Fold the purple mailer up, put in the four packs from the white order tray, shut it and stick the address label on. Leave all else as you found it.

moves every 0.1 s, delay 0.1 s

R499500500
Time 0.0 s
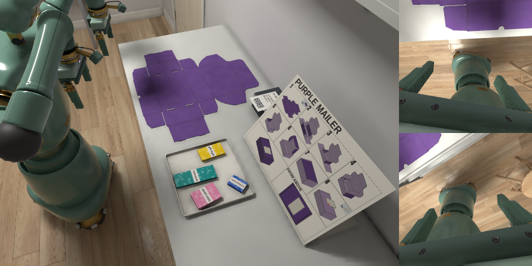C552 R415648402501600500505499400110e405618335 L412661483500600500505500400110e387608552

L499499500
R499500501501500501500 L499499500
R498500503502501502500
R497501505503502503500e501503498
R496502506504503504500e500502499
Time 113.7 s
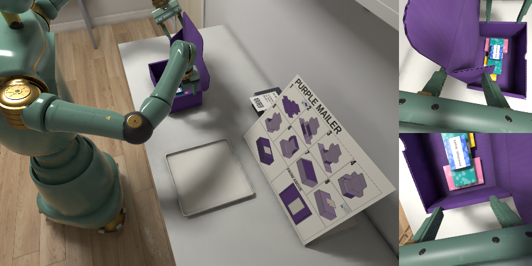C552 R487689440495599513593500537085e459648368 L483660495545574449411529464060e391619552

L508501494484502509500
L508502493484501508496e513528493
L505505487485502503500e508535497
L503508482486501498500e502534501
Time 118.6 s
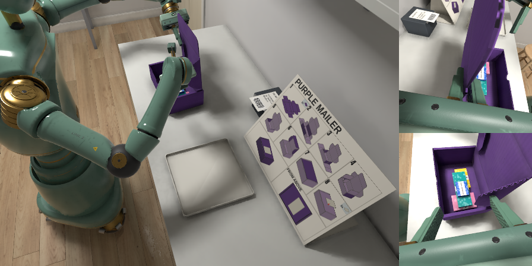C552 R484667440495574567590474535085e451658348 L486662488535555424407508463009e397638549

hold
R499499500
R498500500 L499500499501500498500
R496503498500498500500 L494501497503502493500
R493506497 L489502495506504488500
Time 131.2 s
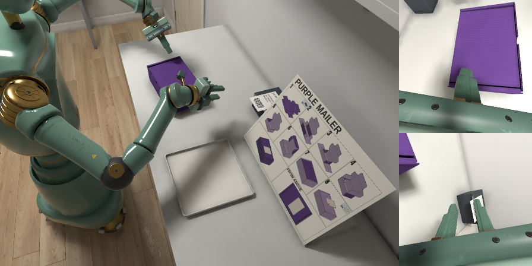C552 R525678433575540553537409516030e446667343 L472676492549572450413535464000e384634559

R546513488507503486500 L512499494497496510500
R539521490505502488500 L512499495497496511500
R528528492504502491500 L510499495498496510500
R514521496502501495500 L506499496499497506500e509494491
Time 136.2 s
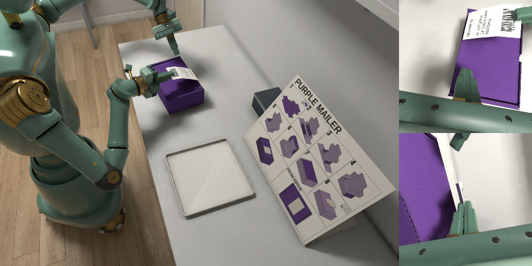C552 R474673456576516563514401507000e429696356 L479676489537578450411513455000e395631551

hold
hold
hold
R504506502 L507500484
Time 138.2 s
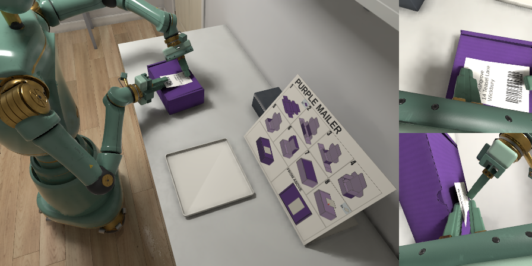C552 R469684458576515563514401507013e422701356 L491686467538577449412514455000e410635534

R498499498
R489499491
R483497480 L500503500
R497494468 L499496500
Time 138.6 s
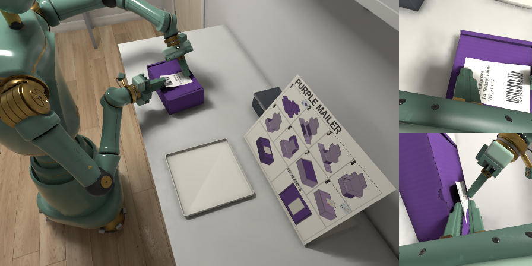C552 R468683456576515563514401507012e421701354 L490686467538577449412514455000e410635535

R517492460e506472454 L496490498
R532489461e512463455 L482490490
R538486466e513462463 L469497484
R540484470e512463469 L476506489
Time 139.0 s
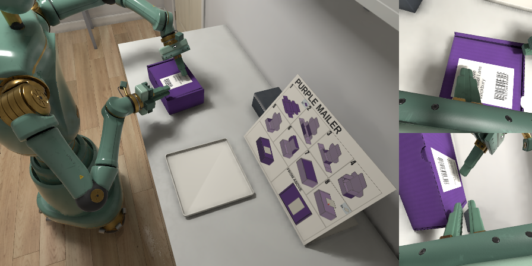C552 R475680440576516563514401507012e422691338 L485683464537578450412514455000e409633536

R541483470 L491512497
R538480468 L499510499
R534476466500500499540 L499502499
R531474465500500499540 L498495499
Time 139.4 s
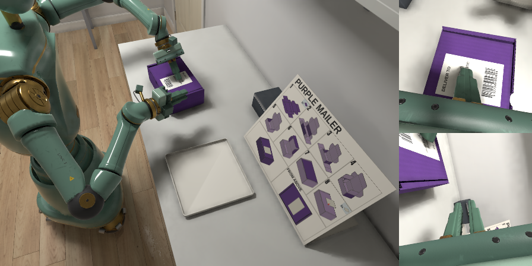C552 R492672426576516563514401507013e426675326 L482686462538578450412514455000e407632538

R528476467500500500534 L495490497
R517484479 L482490491
R505494492 L469497485e494486506
L476506489e496492504
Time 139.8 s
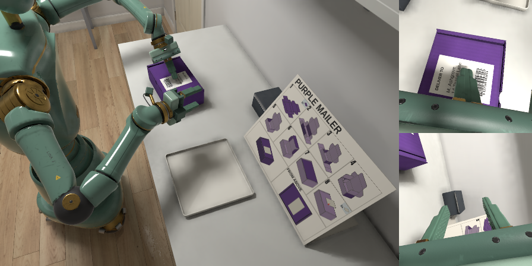C552 R502664415576516563514401507060e425661317 L476683459537578450412514455000e406630539

L491512496e500501500
L499510499
hold
hold
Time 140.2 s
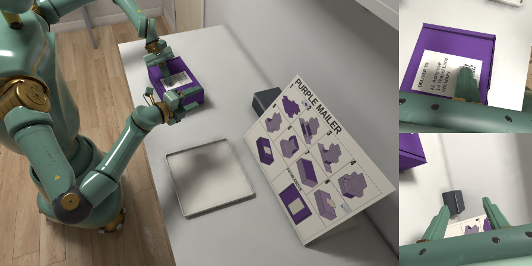C552 R502664415576516563514401507060e425661317 L472686458538578450412514455000e406628539

hold
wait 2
L497481503
L493461508500500500540
R499498500 L485458520500500500540
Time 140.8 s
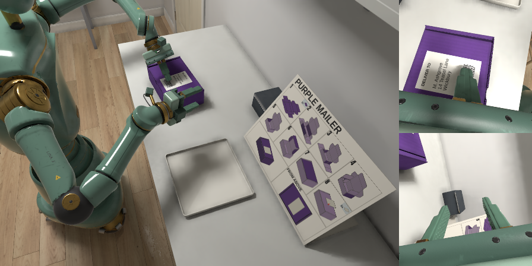C552 R502665415576516563514401507060e425661317 L472681458537578450412514455000e405627540

L477468531500500500540
L472475538500501500530
L471477539e462492530
L471477539500500501500e460491527
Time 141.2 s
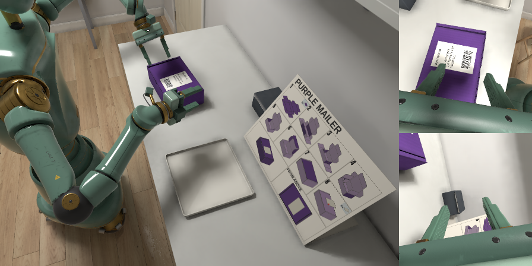C552 R502664415576516563514401507060e425661317 L462668472538578449412514455071e393620551

L471477538
L471477539
L473479537
L482487523
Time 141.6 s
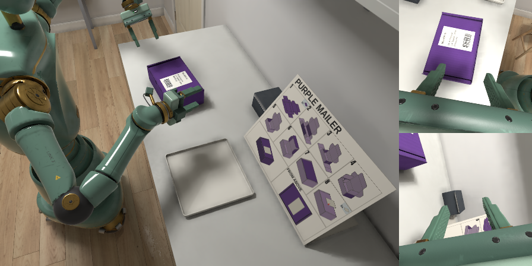C552 R502664415576516563514401507060e425661317 L449658488538578450412514455071e375618562

hold
hold
hold
L499499501
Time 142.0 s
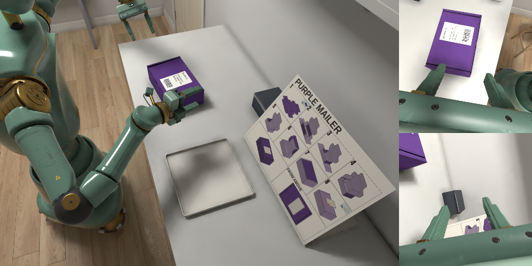C552 R502664415576516563514401507060e425661317 L447656492537578450412513455071e369619564

hold
hold
hold
hold
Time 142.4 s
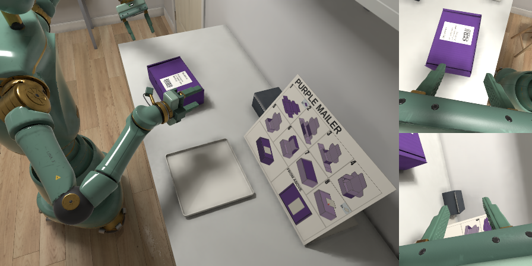C552 R502664415576516563514401507060e425661317 L447656492537578450412513455071e369619564

hold
hold
hold
hold
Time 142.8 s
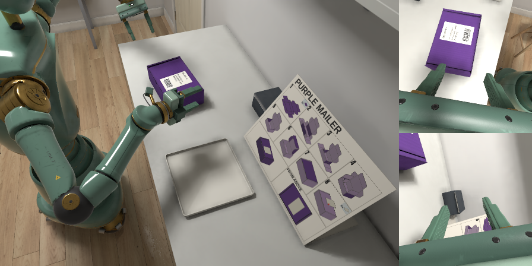C552 R502664415576516563514401507060e425661317 L447656492537578450412513455071e369619564

done
